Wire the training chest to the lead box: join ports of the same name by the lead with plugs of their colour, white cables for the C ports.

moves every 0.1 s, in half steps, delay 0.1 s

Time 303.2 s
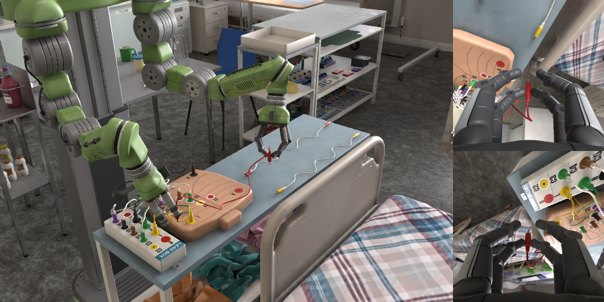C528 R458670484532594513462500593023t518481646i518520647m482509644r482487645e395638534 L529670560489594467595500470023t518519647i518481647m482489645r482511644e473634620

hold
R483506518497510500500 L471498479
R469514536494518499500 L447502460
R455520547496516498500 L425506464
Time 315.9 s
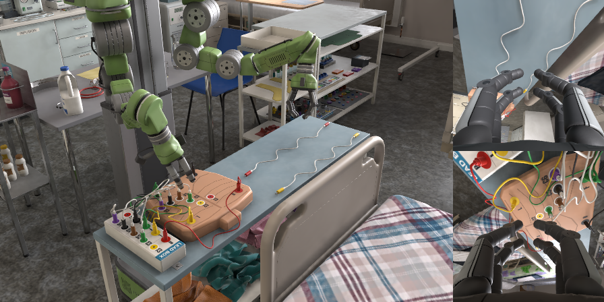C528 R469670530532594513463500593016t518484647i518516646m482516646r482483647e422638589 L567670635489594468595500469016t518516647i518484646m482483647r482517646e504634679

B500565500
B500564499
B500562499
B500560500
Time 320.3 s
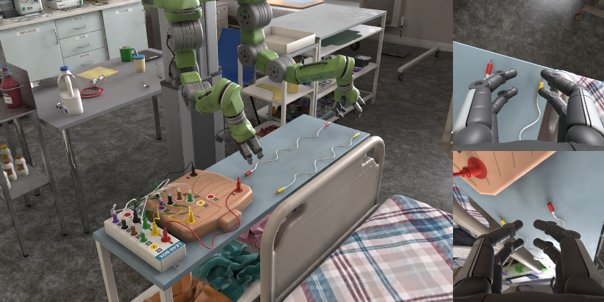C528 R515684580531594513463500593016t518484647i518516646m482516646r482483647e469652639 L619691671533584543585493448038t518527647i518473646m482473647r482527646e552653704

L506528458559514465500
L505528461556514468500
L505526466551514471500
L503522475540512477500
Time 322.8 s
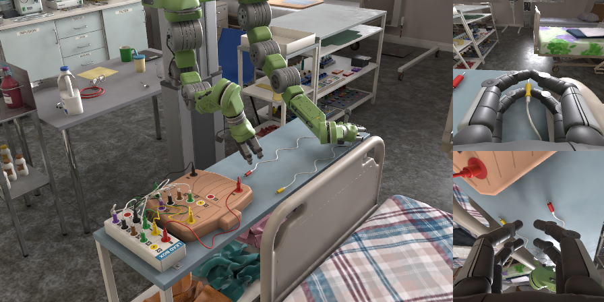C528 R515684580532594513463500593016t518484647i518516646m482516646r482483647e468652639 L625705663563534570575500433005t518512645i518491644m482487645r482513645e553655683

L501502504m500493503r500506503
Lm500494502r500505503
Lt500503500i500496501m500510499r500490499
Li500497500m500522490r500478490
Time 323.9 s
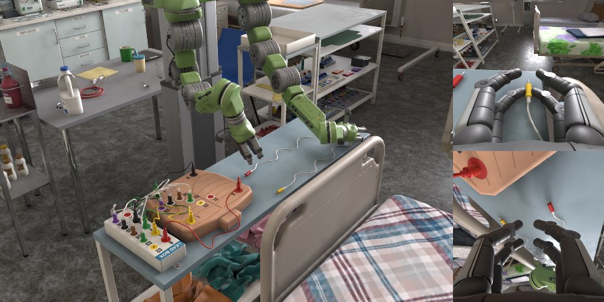C528 R515684580532594513463500593016t518484647i518516646m482516646r482483647e469652639 L625705663563534570575500433022t518519647i518481646m482490645r482512645e553655683

hold
R514502505491496512500t500494500i500506500m500506500r500494500 L498480504496500501500
R527506509481492525500t500489500i500511500m500511500r500490500 L495460506492500503500
R535506513474488532500t500491500 L493450513483496511500
R538506516473488533500 L490450520472492516500
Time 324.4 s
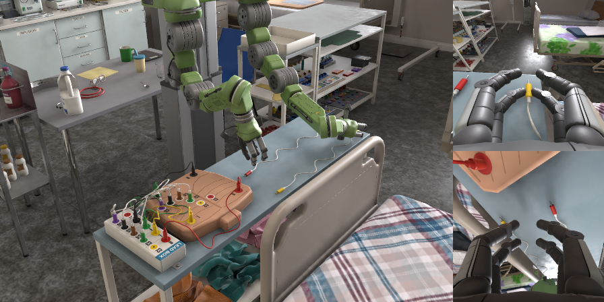C528 R520685581516599503458504591034t518474647i518525646m482524646r482475647e473651641 L624699664560541568575498434022t518519647i518481646m482490645r482512645e551657689

R541508517471488535500 L487452523465490519500
R539510515471488535500 L485454524461490522500
R541510514473488533500 L484454522460490523500
R541512514473488533500 L484456522460490523500
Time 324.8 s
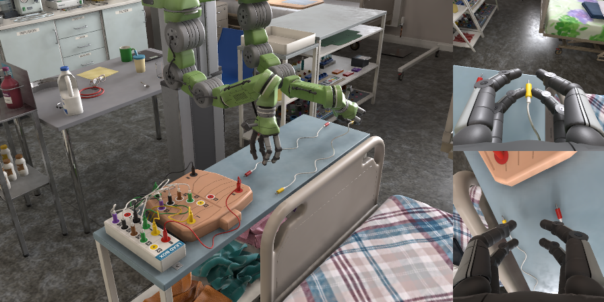C528 R527687583493599485449510585038t518473647i518527646m482527646r482473647e478651644 L621691668549565558579493440023t518519647i518481646m482490645r482512645e550656697

R539514515471486535500 L485458524463490524500
R541512517471486535500 L485458524463490524500
R541514517473488533500 L484458522461488525500
R541516517473488533500 L483460523461488525500
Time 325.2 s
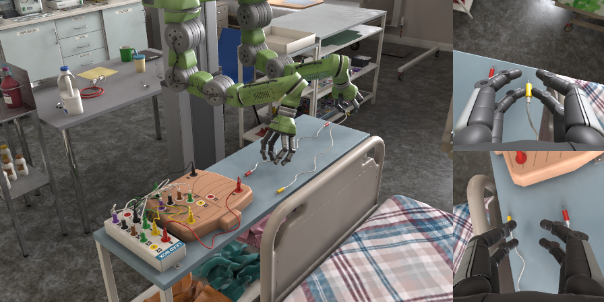C528 R537691586468586461437511577038t518473647i518527646m482527646r482473647e491650648 L617681672530589535585491449023t518519646i518481646m482490645r482512645e551648708

R541516517471488535500 L483460523461490525500
R541516517471488535500 L485462524460490523500
R539516518473486533500 L495466529457488526500
R538518516473486533500 L505474534452488529500
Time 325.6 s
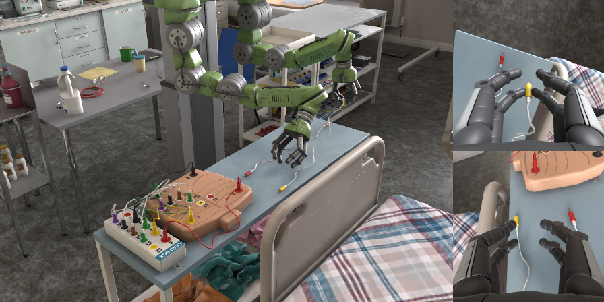C528 R544693588453567443429509569038t518473647i518527646m482527646r482473647e500650650 L614674676515598511590491456023t518519646i518481646m482490645r482512645e550642715

R537518515474488532500e533498507 L518484537452488529500e532504539
R537518515476488531500 L526492538456488528500
R530516513479490526500e556502508 L524494532464492522500e522492519
R522510509485492519500 L517492525472494516500
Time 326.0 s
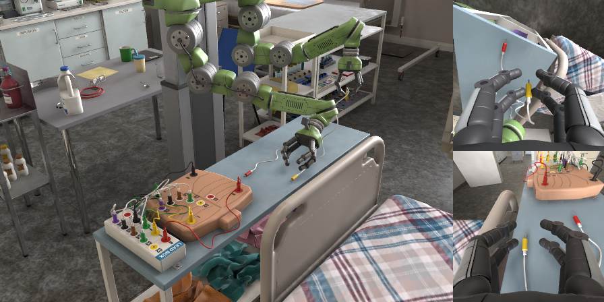C528 R553697591445542428421502561038t518473647i518527646m482527646r482473647e513649653 L618671683494597477594498466023t518519647i518481646m482490645r482512645e555641724

R506506505493496510500e521508504 L505496514484496509500e511496512
R498500501 L498496504494498502500
hold
hold
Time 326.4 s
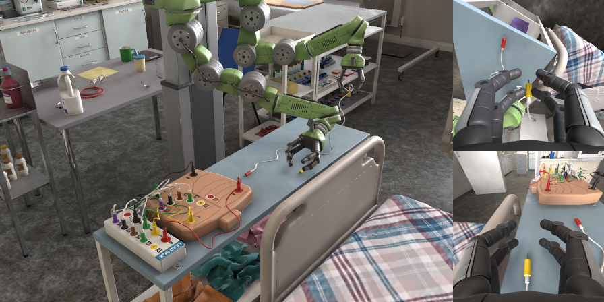C528 R555697592444534424419500559038t518473647i518527646m482527646r482473647e518650654 L620670685489594467595500469023t518519647i518481646m482490645r482512645e557639728

hold
hold
L496500498
L495498496
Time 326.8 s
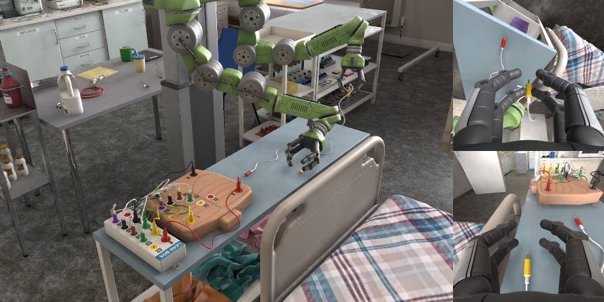C528 R555698592444534424419500559038t518473647i518527646m482527646r482473647e518650654 L620670685489594467595500469023t518519647i518481646m482490645r482512645e558639728

hold
hold
hold
hold
R480484493512506483500
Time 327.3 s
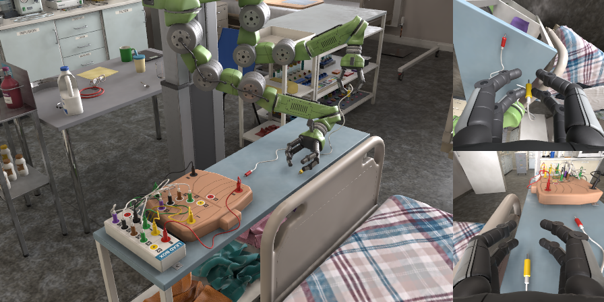C528 R555698592444534424419500559038t518473647i518527646m482527646r482473647e518650654 L619670685489594467595500469023t518519647i518481646m482490645r482512645e557639728

R459468486525512466500
R441454479534516456500
R433450475540518450500
R433450475542520446500
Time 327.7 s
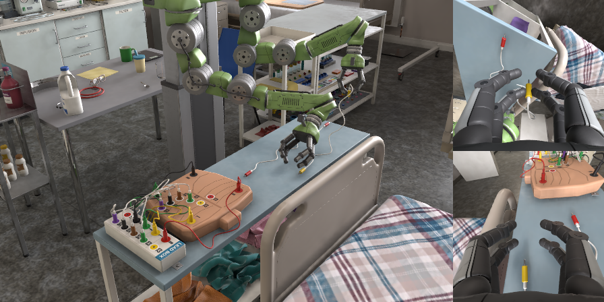C528 R546691589451562439426508567038t518473647i518527646m482527646r482473647e501651651 L619670685489594467595500469023t518519647i518481646m482490645r482512645e557639728

R436452476543520447500
R436452476543520447500
R435454477544520446500
R436458479544520446500
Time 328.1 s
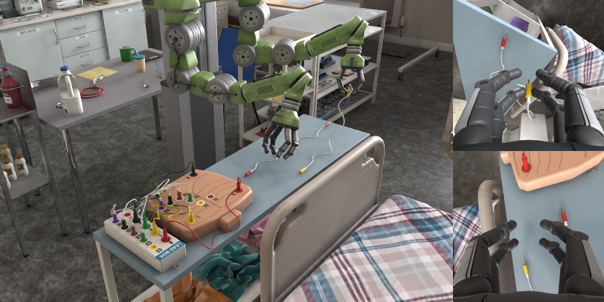C528 R535683585474590465439512578038t518473647i518527646m482527646r482473647e489648646 L619670685489594467595500469023t518519647i518481646m482490645r482512645e558639728

R436460479543520447500
R438462482540518450500
R445466484536516455500
R459474489529512463500
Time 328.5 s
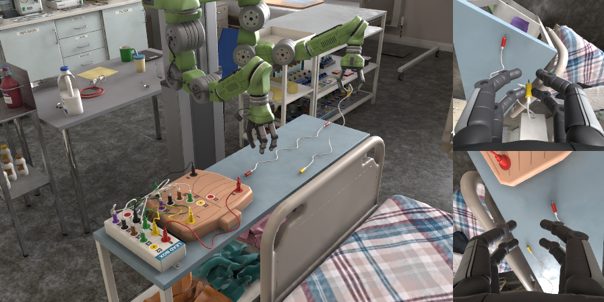C528 R522674582511599497455507589038t518473647i518527646m482527646r482473647e476645640 L619670685489594467595500469023t518519647i518481646m482490645r482512645e558639728

R471484492522510473500
R485492497512506486500
hold
hold
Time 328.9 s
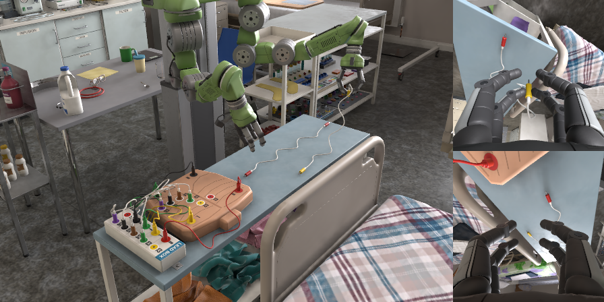C528 R516670580532594512463501593038t518473647i518527646m482527646r482473647e469642638 L619670685489594467595500469023t518519647i518481646m482490645r482512645e558640728

R498500501
hold
hold
hold
L496500498 B500502500
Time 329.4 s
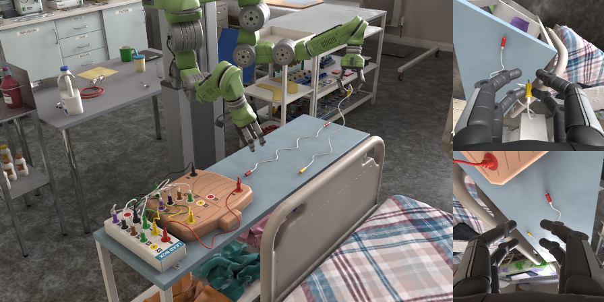C528 R516670580532594512463501593038t518473647i518527646m482527646r482473647e469642638 L619670685489594467595500469023t518519647i518481646m482490645r482512645e558640728

L494500495 B500504500
L492498493 B500506500
L490498493 B500507500
L487500490 B499509500
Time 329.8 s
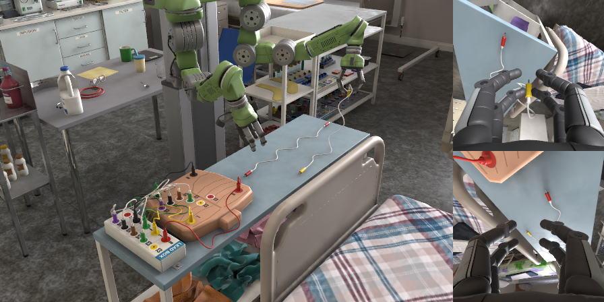C528 R517670581532594512463501593038t518473647i518527646m482527646r482473647e470642639 L619670684490594467595500469023t518519647i518481646m482490645r482512645e558640728

L483500485 B499511501
L482498483 B500512501
L482498483 B500513500
L481500479 B500514500
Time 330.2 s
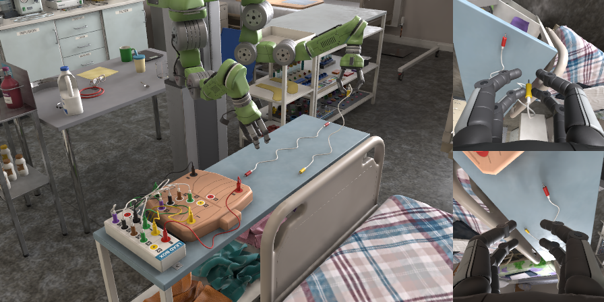C528 R521670586532594512463501593038t518473647i518527646m482527646r482473647e474642643 L619670685490594467595500469023t518519647i518481646m482490645r482512645e560641732

L480500477 B499515500
L479498479 B499516501
L476498478 B499516501
L477498480 B500516500
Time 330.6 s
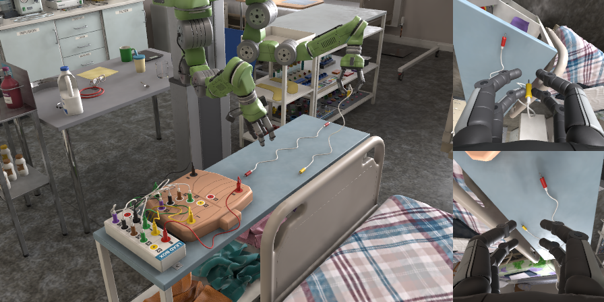C528 R526670591532594512462501593038t518473647i518527646m482527646r482473647e479642649 L619670685490594467595500469023t518519647i518481646m482490645r482512645e562643736

L480500477 B500515500
L479500476 B500515500
L479500479 B499514500
R498498501 L480498480500502500500 B499514500
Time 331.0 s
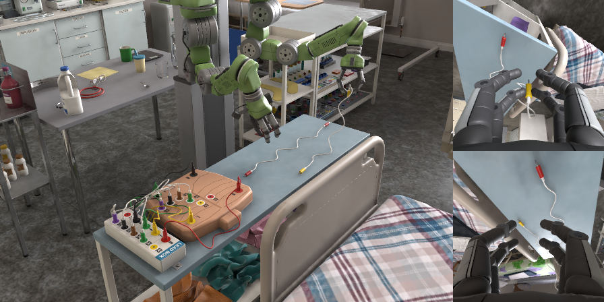C528 R531670596532594512462501593038t518473647i518527646m482527646r482473647e483642653 L619670684490594467595500469023t518519647i518481646m482490645r482512645e564644740

L482496483 B500513501
L483498485 B500511501
L486500485 B500510500
L487500487 B499508500
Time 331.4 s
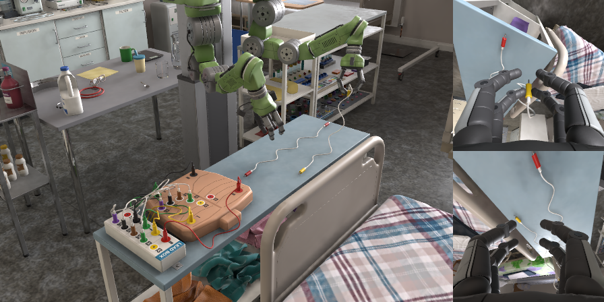C528 R534670600532594512462501593038t518473647i518527646m482527646r482473647e486642656 L619670685489594467595500468023t518519647i518481646m482490645r482512645e566644742

L488498491 B500506500
L492498496 B500504500
L495498496 B500503500
hold
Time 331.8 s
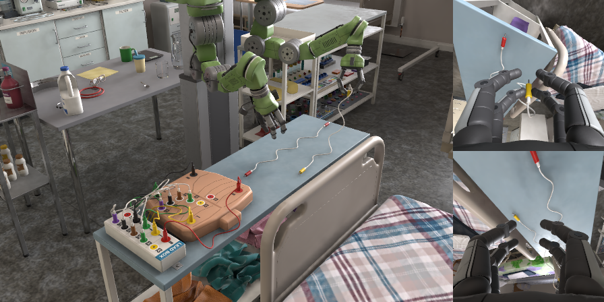C528 R535670601532594512462501593038t518473647i518527646m482527646r482473647e488642659 L619670685489594467595500468023t518519647i518481646m482490645r482512645e568644744

L498498501
hold
hold
hold
R511508502488496517500
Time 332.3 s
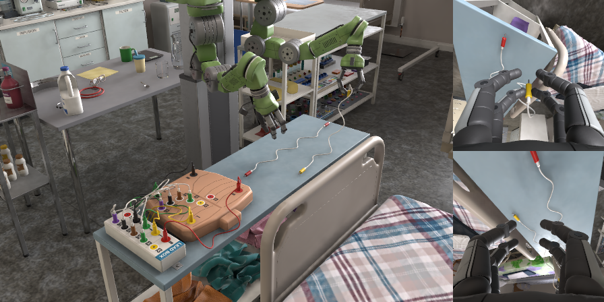C528 R536670601532594512462501593038t518473647i518527646m482527646r482473647e489642659 L619670685489594467595500468023t518519647i518481646m482490645r482512645e568644744

R527520502475490534500
R538530504466486544500e545514513
R542536506462484552500e553520517
R545536506458482554500
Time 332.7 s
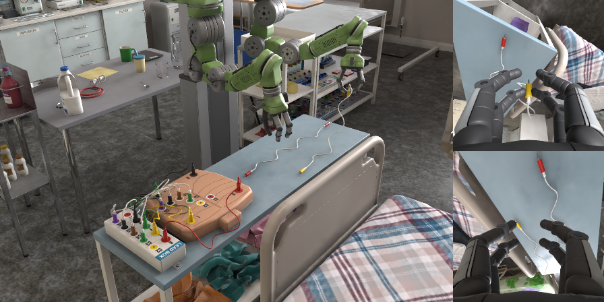C528 R540675601511599499456506589038t518473647i518527646m482527646r482473647e494644661 L619670685489594467595500468023t518519647i518481646m482490645r482512645e568644744

R545536506457482556500
R545540506457484556500
R546542508458482554500
R546546508458482554500
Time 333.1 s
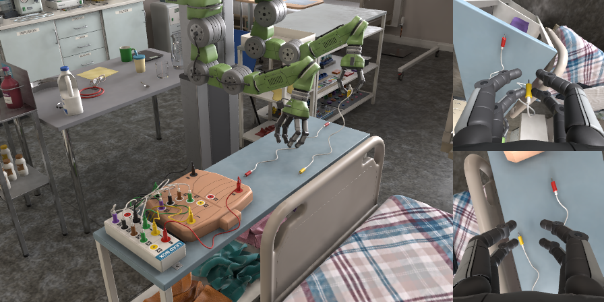C528 R549683601471590467441510580038t518473647i518527646m482527646r482473647e507647665 L619670685489594467595500468023t518519647i518481646m482490645r482512645e568645744

R546548508457482553500
R543546507460484550500
R537544509464484545500
R528536507472488536500
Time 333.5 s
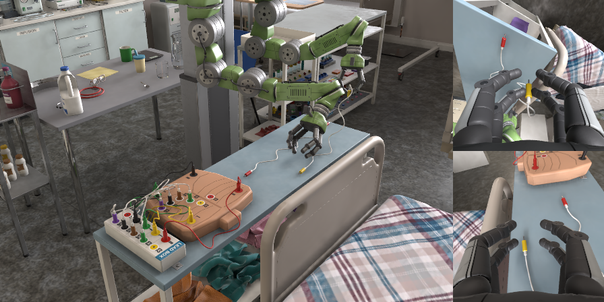C528 R560693601444553436426504568038t518473647i518527646m482527646r482473647e525652670 L620670685489594467595500468023t518519647i518481646m482490645r482512645e568645744

R518528504481492527500
R508514501488494514500
hold
hold
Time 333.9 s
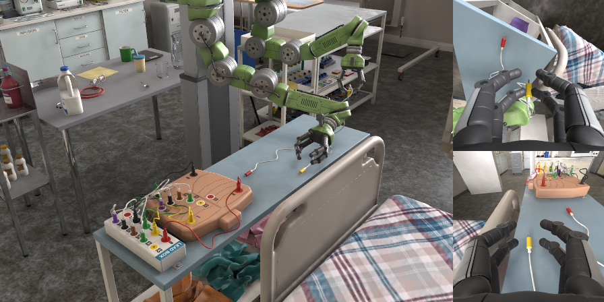C528 R564697602441533427422500563038t518473647i518527646m482527646r482473647e531653670 L620670685489594467595500468023t518519647i518481646m482490645r482512645e568645744

hold
hold
hold
R496502498
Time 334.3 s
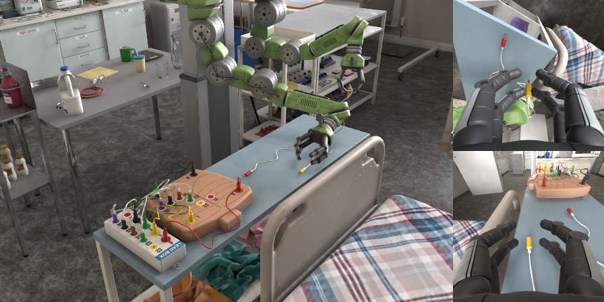C528 R564697602441534427422500563038t518473647i518527646m482527646r482473647e530653670 L619670685489594467595500468023t518519647i518481646m482490645r482512645e568645744

hold
hold
R497498502
hold
R497500500t500503500i500498500m500498500r500503500
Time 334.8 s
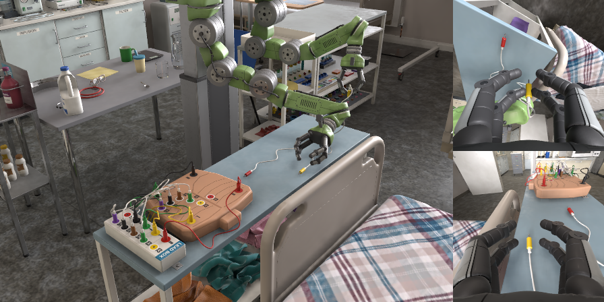C528 R564698602441534427422500563038t518473647i518527646m482527646r482473647e530653670 L619670685489594467595500468023t518519647i518481646m482490645r482512645e568645744

R492510493t500508500i500492500m500493500r500505500
R487520490t500505500i500490500m500490500r500505500
R487524490t500505500i500496500m500496500r500505500
R490522493t500504500i500495500m500496500r500505500
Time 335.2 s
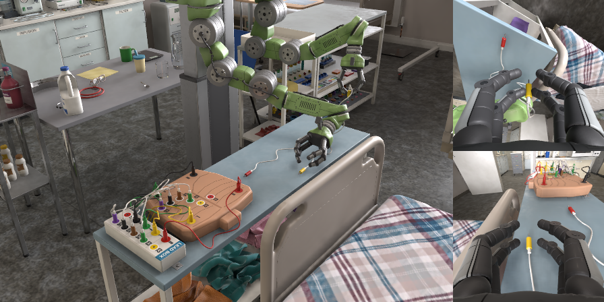C528 R563700600441534427422500563026t518479647i518521646m482521646r482477647e530654670 L620670685489594467595500468023t518519647i518481646m482490645r482512645e568645744

R495520496t500501500i500499500m500500501r500502500
R497518500t500509497i500486496m500486496r500513496
R498510501t500501500i500498500m500498500r500502500
R498506501t500507498i500491497m500490497r500510497
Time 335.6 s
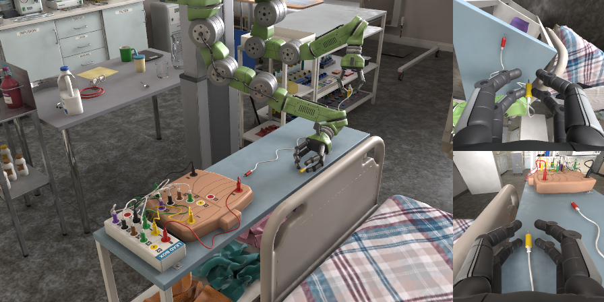C528 R562705599441534427422500563010t518486645i518513645m482513645r482486645e530656669 L619670685489594467595500468023t518519647i518481646m482490645r482512645e568645744

Rt500497502i500505502m500504502r500497502
Rt500497501m500504501r500496501
Rm500505502r500495502
Rm500505501
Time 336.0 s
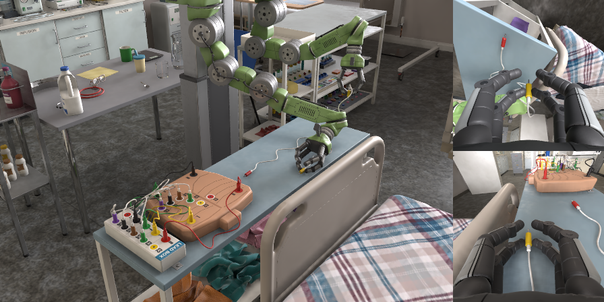C528 R562706599441534427422500563015t518484646i518515646m482514646r482485646e531656669 L619670685489594467595500468023t518519647i518481646m482490645r482512645e568645744

Rt500497500i500504500m500490498r500511498
Rm500479490r500521490
Rm500480490
Rm499483491r499516491
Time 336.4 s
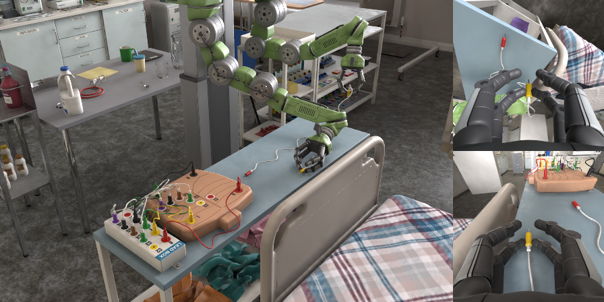C528 R562706599441534427422500563022t518481647i518519646m482511645r482489645e530656669 L620670685489594467595500468023t518519647i518481646m482490645r482512645e568645744

Rm499484492r498516492
Rm499484492r498516492
Rr498516492
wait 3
R494476502505502494500 L498506504
R491452504512504486500 L498512507
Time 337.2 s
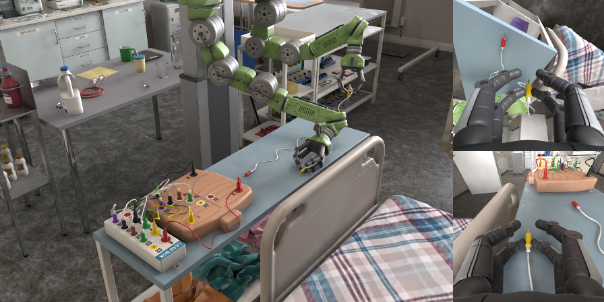C528 R562705599441535427422500563023t518481647i518520646m482510644r482488645e529656669 L620670685489594467595500468023t518519647i518481646m482490645r482512645e568645744

R484452509522510473500 L496514511
R477464515529514463500 L495516514
R473470518535516453500 L497520512
R473472518537518449500 L497522512
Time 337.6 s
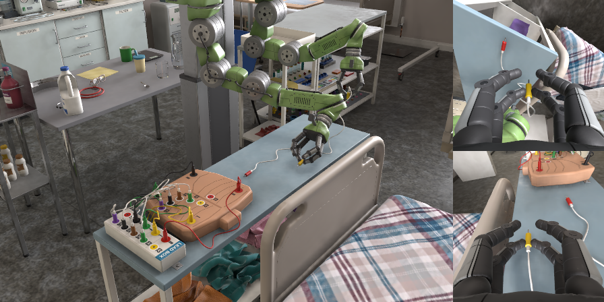C528 R558697602448560440428506569023t518481647i518520646m482510644r482488645e518654669 L619674687489594467595500468023t518519647i518481646m482490645r482512645e566648745

R473474518540518450500 L497522512
R473474518541518448500 L498522511
R475476519540518450500 L498520511
R475478519540518450500 L497518512
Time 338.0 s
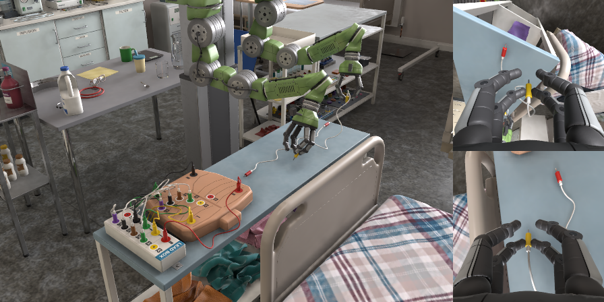C528 R554693606468588464439510579023t518481647i518520646m482510644r482488645e509653668 L619679689489594467595500468023t518519647i518481646m482490645r482512645e565651747

R474480522540518450500 L498516511
R474480522540518450500e445500497 L499514508
R476482521538516451500 L499512508
R480486520534514456500 L498512507500498500500
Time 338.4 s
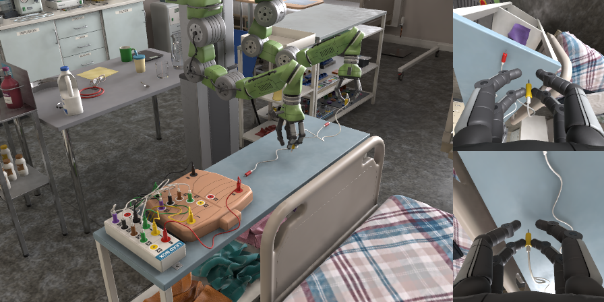C528 R550688613508600497455506589023t518481647i518520646m482510644r482488645e494654667 L619683692489594467595500468023t518519647i518481646m482490645r482512645e564653748

R485490517527512467500e470512503 L498510507
R490492513519508475500e476504505 L499508506
R493496508510504487500e487502503
Re497502500 L500500503
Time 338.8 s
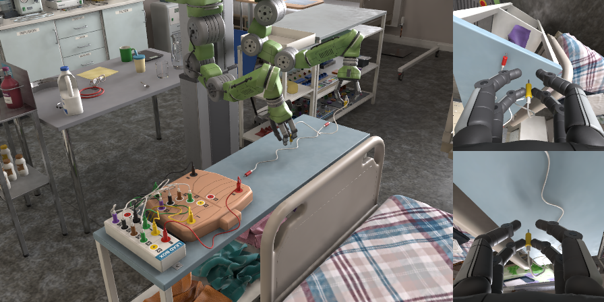C528 R548686616531594513463500593023t518481647i518520646m482510644r482488645e489656668 L619685693489594467595500469023t518519647i518481646m482490645r482512645e563655749

R498498501
R498498501500500500500
hold
L498496501
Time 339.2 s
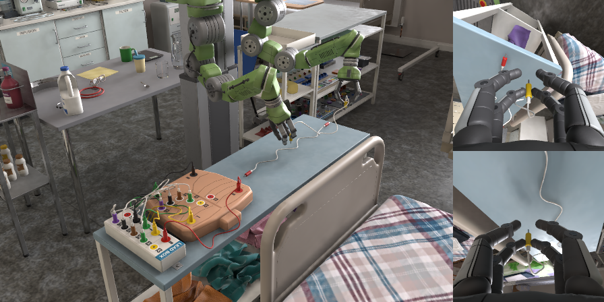C528 R548685616532594513463499593023t518481647i518520646m482510644r482488645e489656668 L619685693489594467595500469023t518519647i518481646m482490645r482512645e563655749

R498490501e502492499 L498488501e503492498
R500474503e502478499 L498474501e503480498
R500458503e503464498 L498458501e503466498
R498454501e500460497 L498454501e503458498
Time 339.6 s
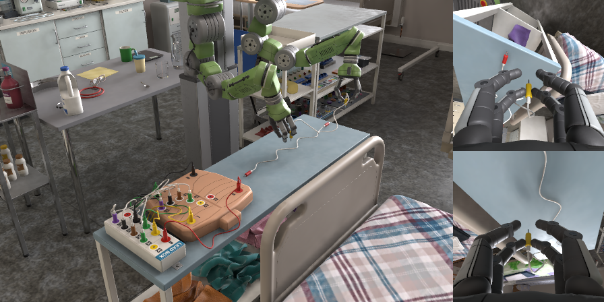C528 R548680616532594513463499593023t518481647i518520646m482510644r482488645e489651668 L619680693489594467595500469023t518519647i518481646m482490645r482512645e564650748

R498458501e502460499 L498458501e502458499
R498462501e500462500 L497462502e502460499
R498466501e500464500 L498466501e502464499
R498478501e500472503 L498478501e500474500
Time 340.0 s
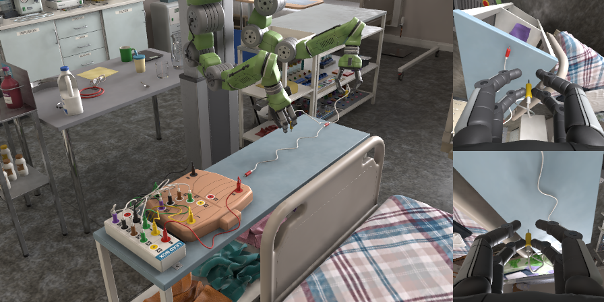C528 R548672616532594513463500593023t518481647i518520646m482510644r482488645e489644668 L619672693489594467595500469023t518519647i518481646m482490645r482512645e564643748

Re498488501 Le500488500
hold
hold
hold
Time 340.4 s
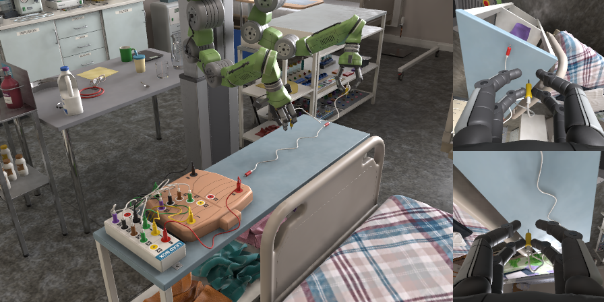C528 R548671616532594513463499593023t518481647i518520646m482510644r482488645e489641668 L619671693489594467595500469023t518519647i518481646m482490645r482512645e563640749

hold
hold
B500497500
B499492500
B499486500
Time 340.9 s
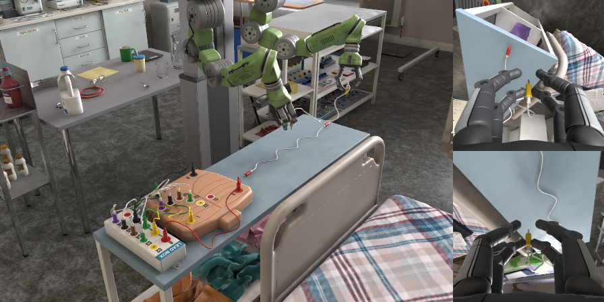C528 R547670616531594513463500593023t518481647i518520646m482510644r482488645e488641667 L619671692489594467595500469023t518519647i518481646m482490645r482512645e562640748

B498480500
B498475500
B497470500
B497465500
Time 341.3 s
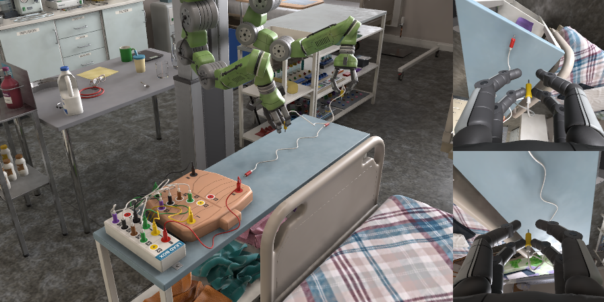C528 R540670610532594513463500593023t518481647i518520646m482510644r482488645e483641662 L612671686489594467595500469023t518519647i518481646m482490645r482512645e557640743

L498498501 B496461501
B496457501
B496453500
B495449500
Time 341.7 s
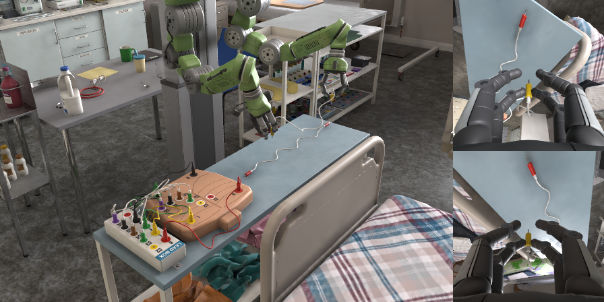C528 R527670598531594513463500593023t518481647i518520646m482510644r482488645e470641651 L599671675489594467595500469023t518519647i518481646m482490645r482512645e544640732

B495445500
B495442500
B494440500
B494438501
